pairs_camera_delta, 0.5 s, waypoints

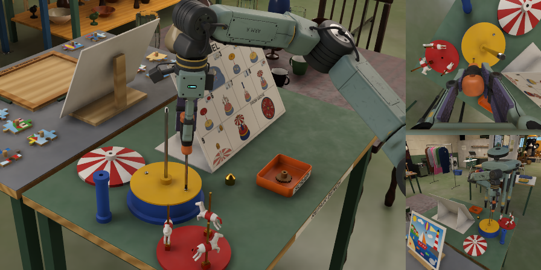R -35 -15 1190, -8 86 51, -10 -51 85, 31. Base. Camera 835, 4 -85 -52

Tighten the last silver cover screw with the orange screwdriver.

position x=+0 y=+1 z=+3 rotation rx=-2.6 ry=+55.4 rz=+33.9 grip=-9 | base forward=+0 left=+0 turn_left=+0.0
